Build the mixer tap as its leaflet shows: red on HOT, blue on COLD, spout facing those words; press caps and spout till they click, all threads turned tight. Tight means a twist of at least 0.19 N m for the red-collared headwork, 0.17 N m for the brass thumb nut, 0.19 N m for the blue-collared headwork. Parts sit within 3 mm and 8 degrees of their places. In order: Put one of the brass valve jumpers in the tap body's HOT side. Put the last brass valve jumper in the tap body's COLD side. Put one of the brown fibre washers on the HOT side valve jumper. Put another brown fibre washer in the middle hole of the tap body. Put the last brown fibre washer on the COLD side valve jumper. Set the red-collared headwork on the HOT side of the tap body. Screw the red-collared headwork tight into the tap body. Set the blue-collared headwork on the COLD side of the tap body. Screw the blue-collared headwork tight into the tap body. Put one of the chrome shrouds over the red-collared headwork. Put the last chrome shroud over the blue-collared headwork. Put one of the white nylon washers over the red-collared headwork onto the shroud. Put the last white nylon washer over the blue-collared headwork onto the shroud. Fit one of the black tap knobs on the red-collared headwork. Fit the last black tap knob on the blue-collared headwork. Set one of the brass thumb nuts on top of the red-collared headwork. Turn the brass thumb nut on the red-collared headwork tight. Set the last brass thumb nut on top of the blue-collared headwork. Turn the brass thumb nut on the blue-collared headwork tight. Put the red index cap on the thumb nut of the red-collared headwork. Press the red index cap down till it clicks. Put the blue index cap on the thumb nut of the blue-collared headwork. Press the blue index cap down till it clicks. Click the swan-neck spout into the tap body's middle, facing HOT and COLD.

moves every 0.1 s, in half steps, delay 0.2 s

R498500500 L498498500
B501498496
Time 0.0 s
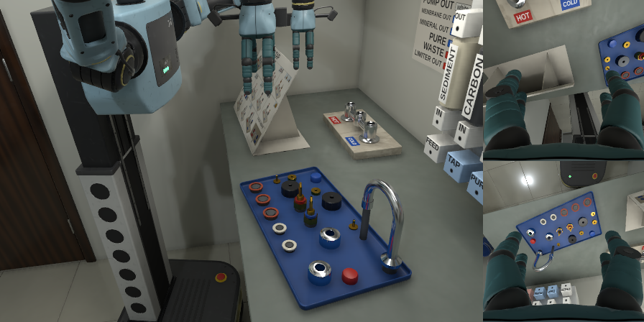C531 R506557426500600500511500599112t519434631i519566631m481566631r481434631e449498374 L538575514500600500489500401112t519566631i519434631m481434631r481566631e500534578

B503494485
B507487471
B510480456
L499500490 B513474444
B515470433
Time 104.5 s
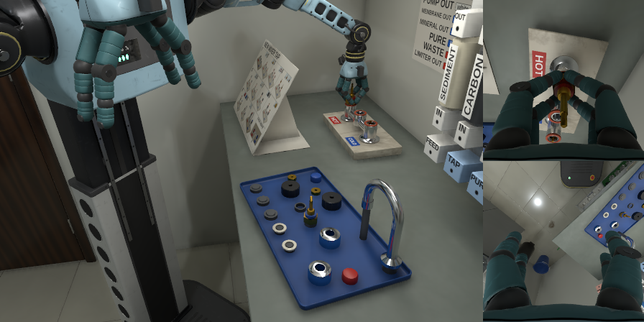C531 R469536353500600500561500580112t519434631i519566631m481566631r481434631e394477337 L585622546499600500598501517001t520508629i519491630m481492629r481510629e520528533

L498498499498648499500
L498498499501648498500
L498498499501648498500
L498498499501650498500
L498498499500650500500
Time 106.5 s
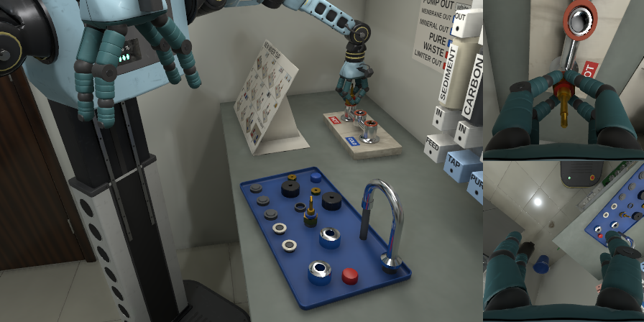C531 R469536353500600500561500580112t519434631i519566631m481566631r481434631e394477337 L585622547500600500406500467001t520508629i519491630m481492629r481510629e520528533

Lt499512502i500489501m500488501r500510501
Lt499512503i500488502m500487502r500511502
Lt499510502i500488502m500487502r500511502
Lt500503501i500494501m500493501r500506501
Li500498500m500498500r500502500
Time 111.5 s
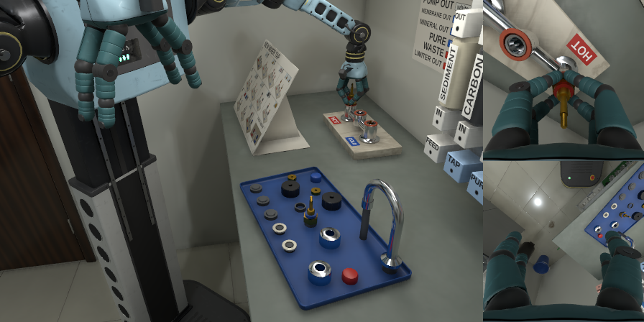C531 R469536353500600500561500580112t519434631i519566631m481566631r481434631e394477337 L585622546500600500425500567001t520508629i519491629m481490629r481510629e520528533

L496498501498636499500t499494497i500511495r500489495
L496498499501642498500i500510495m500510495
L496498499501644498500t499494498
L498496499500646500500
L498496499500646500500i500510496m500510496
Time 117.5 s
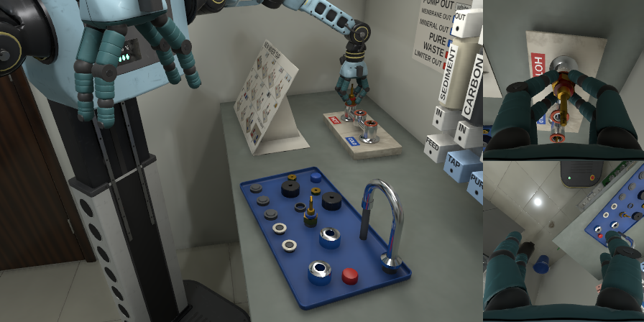C531 R469536353500600500561500580112t519434631i519566631m481566631r481434631e394477337 L585622547500600500598500521011t519513631i519486631m481486631r481514631e520528533

L498498499500506500500t500473483i500538471m500539471r500461471
L498498501501542498500t499481489i500533477m500531478r500467477
L498498501501582498500t498487493i500529481m500526482r500470480
L499498502502614499500t497490495i500527483m500523485r500472483
L499498502502632499500t497494497i500524486m500517489r500475486
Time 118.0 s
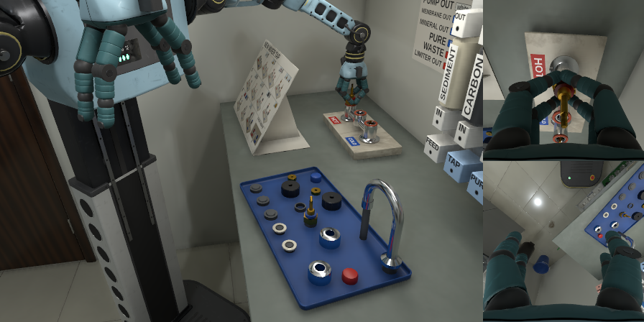C531 R469536353500600500561500580112t519434631i519566631m481566631r481434631e394477337 L585622546500600499599500512000t521502626i519491629m481496628r481510629e520528533

L501498502501638498500t497499499i500522489m500510493r500478489
L503498503501640498500t497505503i500517493m500502498r500485493
L505498504500642500500t496511506i500514495m500494502r500488495
L505496504500636500500i500515496m500491505r500486496
L503496503498602499500t497518510i500514496m500487506r500487496
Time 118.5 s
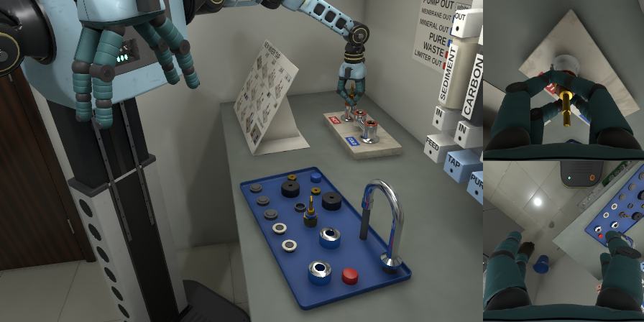C531 R469536353500600500561500580112t519434631i519566631m481566631r481434631e394477337 L584623546500600500575500434000t522491620i519484632m481508623r481515631e520528533

L504498501498562499500i500512497m500484509r500488497
L506502493t499517509i500509497m500485509r500490497
Li500508497m500489506r500494498
Li500507497m500491504r500496498
Lt499515509i500508498m500496502r500495499
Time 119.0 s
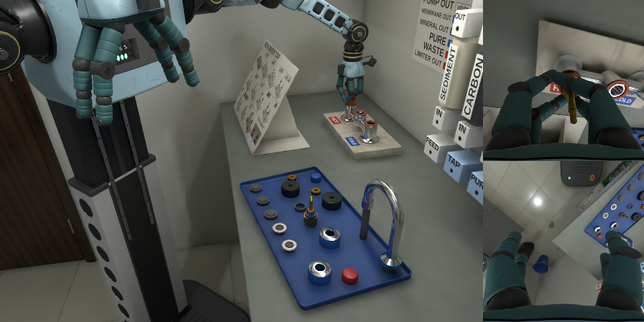C531 R469536354500600500561500580112t519434631i519566631m481566631r481434631e394477337 L584622548500600500531500405000t519493622i519485632m481499627r481512631e520528533

L506502487498508499500t499517509i500506498m500497501r500497499
L506502487498532499500
L506502487498562499500r500498499
L504502485498588499500m500498500
L504502485498596499500i500506498
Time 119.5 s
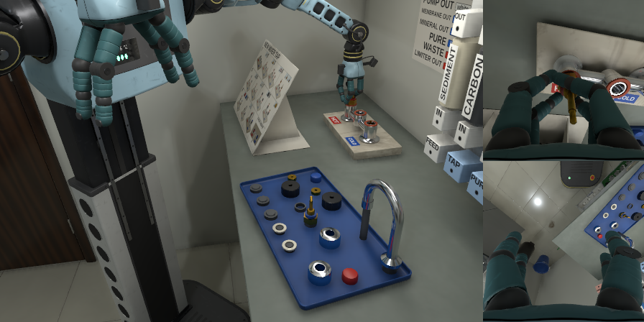C531 R469536353500600500561500580112t519434631i519566631m481566631r481434631e394477337 L584622549500600501523501403000t519493622i519485633m481492630r481513632e520528533

L503502482500574500500
hold
L497504482499520502500t499516509i500508497m500502500r500494498
Lt499516509
Lr500494499
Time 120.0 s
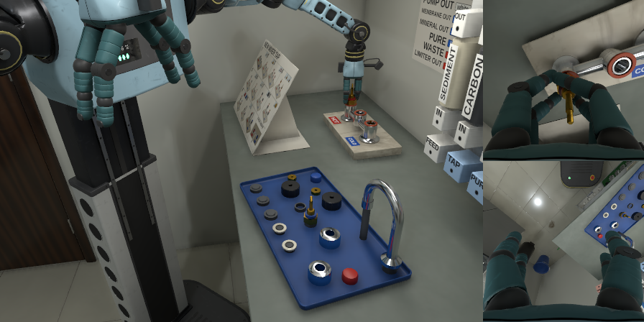C531 R469536353500600500561500579112t519434631i519566631m481566631r481434631e394478337 L585622548501600501477501403000t519493622i519484633m481490630r481515632e520528533

Li500507498
L496504493500508500500
L496504493500536500500
L494504492500568500500
L494504490499596502500
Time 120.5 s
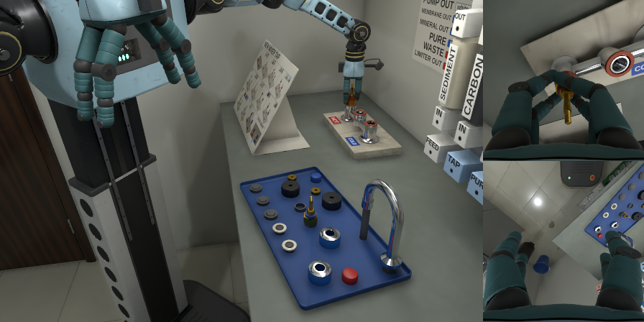C531 R469536353500600500561500580112t519434631i519566631m481566631r481434631e394477337 L585621548500600500473500404000t520494623i519485633m481491631r481514633e520528533

L494504490499604502500
L492504490498580501500
hold
L489504489498522499500t500519509i500506497m500498500r500491496
Lr500493497
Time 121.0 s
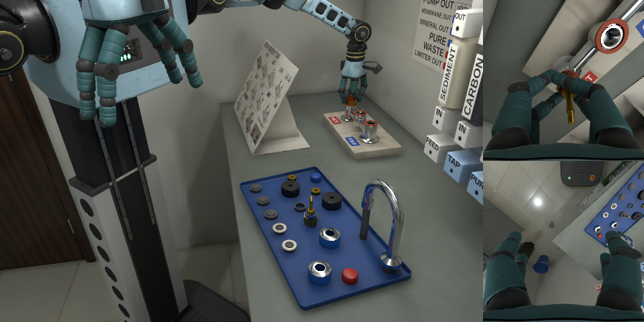C531 R470536353500600500561500580112t519434631i519566631m481566631r481434631e394478337 L586622548500600500428500431000t519492622i519484633m481492630r481518634e520528533

hold
L487502488499504502500
hold
hold
hold
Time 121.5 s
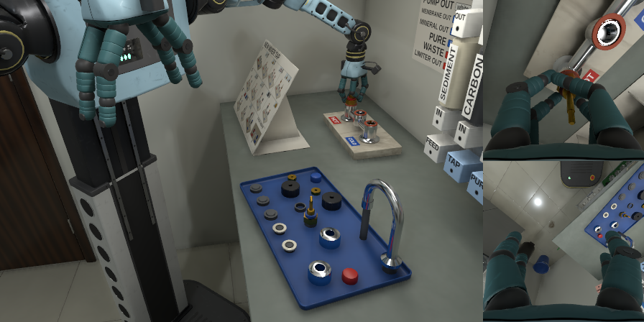C531 R470536353500600500561500580112t519434631i519566631m481566631r481434631e394478337 L586622548501600500424501435000t519491621i519483632m481490630r481516632e520528533

Li500507498
Lt499522510i500504499m500497501r500498499
Lt499527510i500499499m500492501r500503499
Lt499530510i500496499m500489501r500506499
Lt500533510i500495498m500490500r500506499
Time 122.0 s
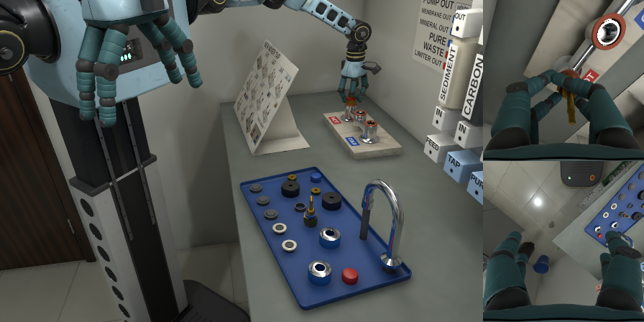C531 R470536353500600500561500580112t519434631i519566631m481566631r481434631e393478337 L586622548501600500424500435000t519492621i519483633m481489631r481516632e520528533

Lt500538511i500496499r500506499
Lt500542511
Lt499546510r500503499
Lt499550509r500500499
Lt500549508r500497499
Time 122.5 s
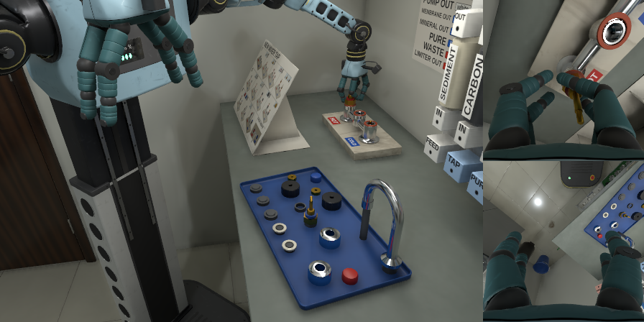C531 R470536353500600500561500580112t519434631i519566631m481566631r481434631e393478337 L587622549501600500424501435006t519500623i519478631m481478631r481525631e520528533

L486506484499494502500t500547507r500492498
L486506482499458502500t500547506r500488498
L486506482499414502500t500547506r500485498
L487506480498378501500r500483497
L492508477498358501500r500483496
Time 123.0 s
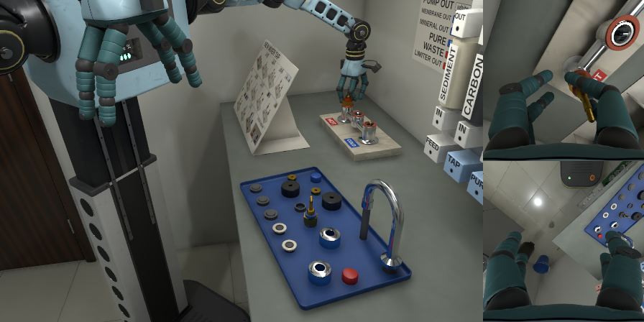C531 R469536353500600500561500580112t519434631i519566631m481566631r481434631e394478337 L586621549501600501431501427015t519509626i519478631m481478631r481532632e520527533

L500510471498348501500t498543504r500484496
L509510469497352503500t496541504r500484495
L512510472497390503500t495540503r500483494
L512510480497434503500t494538503r500481493
L510512488t492537502r500481492
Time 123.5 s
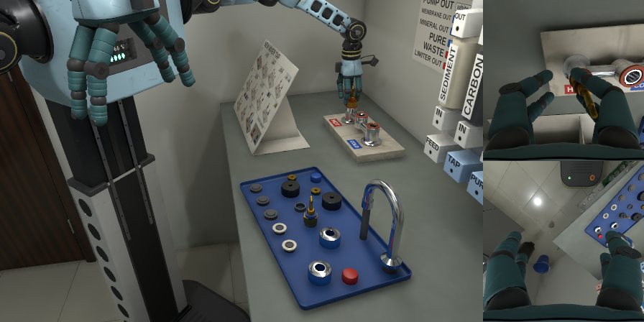C531 R467536353501600500561500580112t519434631i519566631m481566631r481434631e394478337 L583621548502600501515501401023t523517629i519478631m481478631r481528633e520527533

Lt491536502r500480492
Lr500480491
L505512489t489534501r500478491
Lt488533501r500477490
Lt492508503i500506499m500505499r500484495
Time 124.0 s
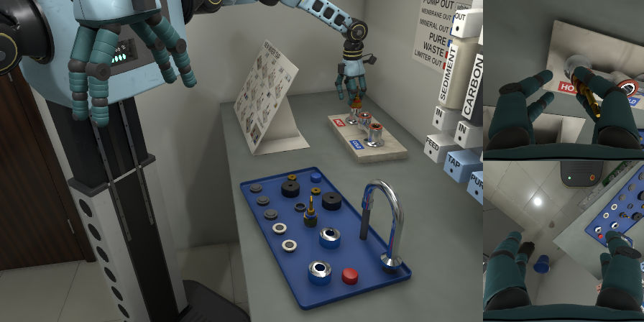C531 R468536353501600500561500579112t519434631i519566631m481566631r481434631e394477337 L584620548502600500534500406027t524522630i519478631m481478631r481528633e520526533

L505510491t494497500i500512497m500512497r500481494
L501504496t494491498i500517494m500517494r500476491
L495496503501500504500t495498500i500509497m500510497r500481494
L493488509i500504499m500504499r500484496
L493482509t498507502i500494502m500494502r500497499
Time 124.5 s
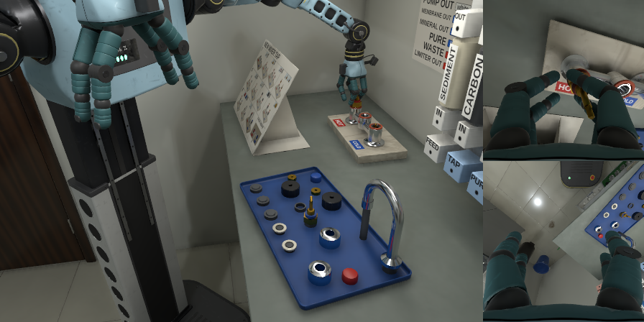C531 R469537352500600500561500579112t519434631i519566631m481566631r481434631e394477338 L585621546501600499534499406003t521510627i519490628m481490627r481523631e520527533

L495476505t499506502i500492503m500492503r500504502
L498474501t500509502i500487503m500487503r500511503
L498472499m500490503
L501480498
L500488500t500501501i500497501m500497501
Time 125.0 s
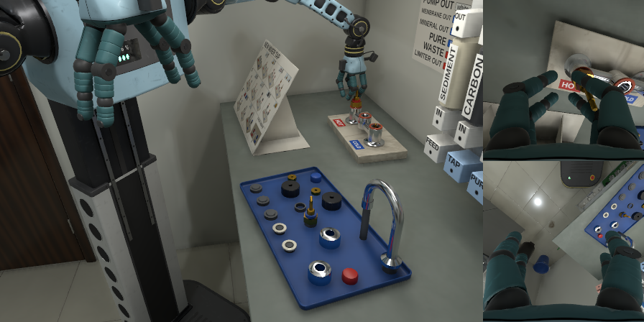C531 R469536353500600500561500580112t519434631i519566631m481566631r481434631e394477337 L584618548500600500534500406021t518520630i519482630m481483630r481517630e520524533

hold
hold
hold
L502496486
L508496471
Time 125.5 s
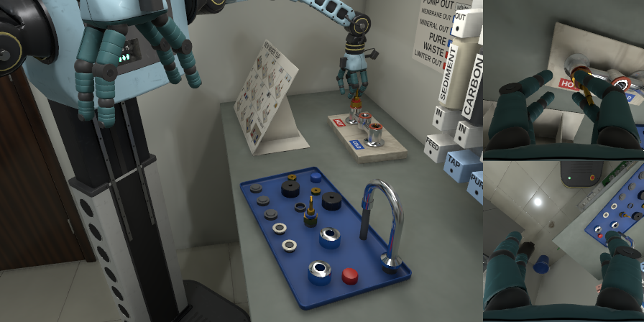C531 R469536353500600500561500580112t519434631i519566631m481566631r481434631e394477337 L585616548500600500534500406028t518522631i519478631m481478631r481521631e520522533

L514496458498500499500
L514498456498494499500
L509500467498460499500
L503502480500422500500
L500502492500392500500
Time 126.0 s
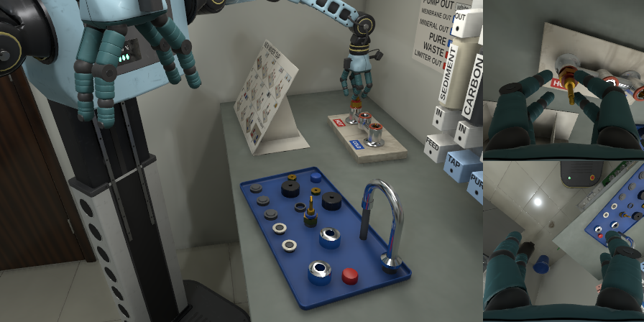C531 R469536353500600500561500580112t519434631i519566631m481566631r481434631e394477337 L587616542500600500535500406028t518522631i519478631m481478631r481521631e520523533

L499502498500378500500
L498502499500372500500
L496502499500370500500
L496502501500370500500
L496502501500376500500
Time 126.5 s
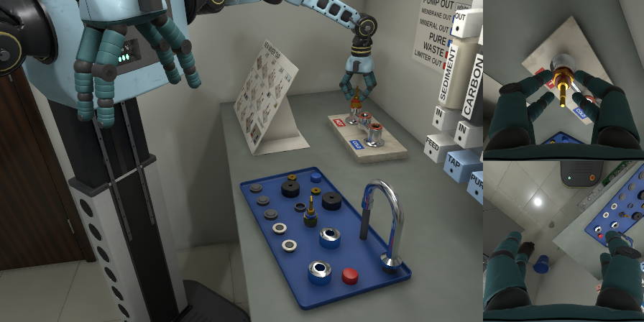C531 R469536353500600500561500580112t519434631i519566631m481566631r481434631e394477337 L588616541500600500589500453028t518522631i519478631m481478631r481521631e520525533

L496502501500408500500
hold
hold
hold
hold
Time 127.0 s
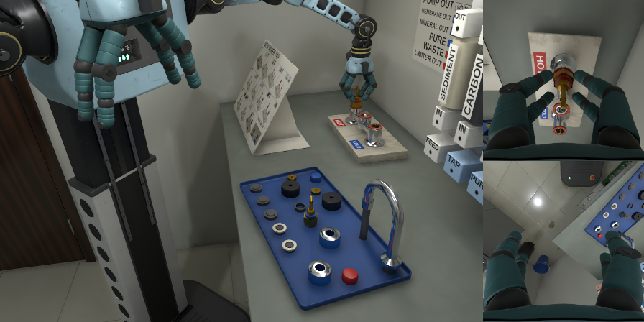C531 R469536353500600500561500580112t519434631i519566631m481566631r481434631e394477337 L588617541500600500599500517028t518522631i519478631m481478631r481521631e520526533

hold
L496508499
L496518499
L496524499
L498522499
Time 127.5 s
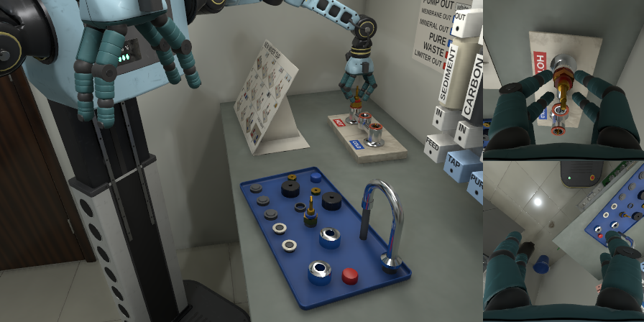C531 R469536353500600500561500580112t519434631i519566631m481566631r481434631e394477337 L588618541500600500598500518028t518522631i519478631m481478631r481521631e520526533

L498518499
L498512499
hold
hold
hold
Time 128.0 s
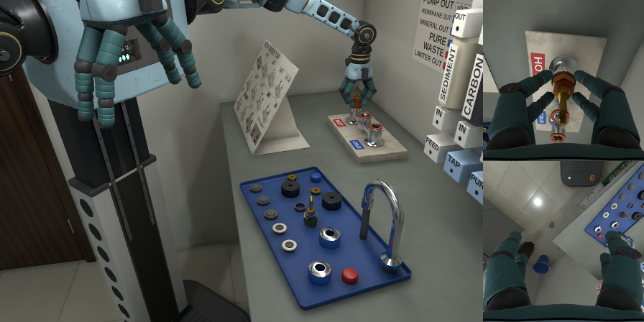C531 R469536353500600500561500580112t519434631i519566631m481566631r481434631e394477337 L588622541500600500598500518028t518522631i519478631m481478631r481521631e521530532

hold
hold
Lt500494500i500506500m500506500r500495500
Li500511500m500510500r500490500
Lt500494500i500505500m500505500r500496500
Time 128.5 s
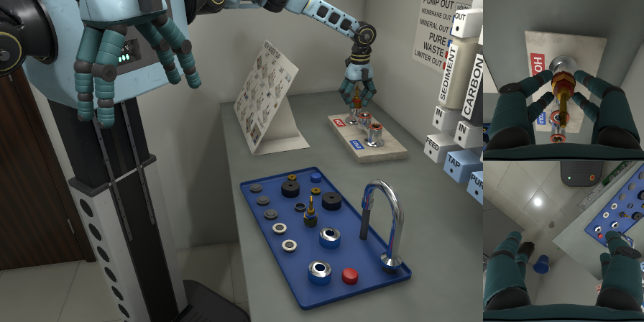C531 R469536353500600500561500580112t519434631i519566631m481566631r481434631e394477337 L588622541500600500598500518028t518522631i519478631m481478631r481521631e521531532

Lt500494500i500506500m500505500r500495500
Lt500495498i500506498m500506498r500495498
Lt500485493i500523489m500523489r500478490
L496498499500504500500t500483491i500526486m500526486r500475487
L496496499501530498500t500487494i500522489m500521489r500480490
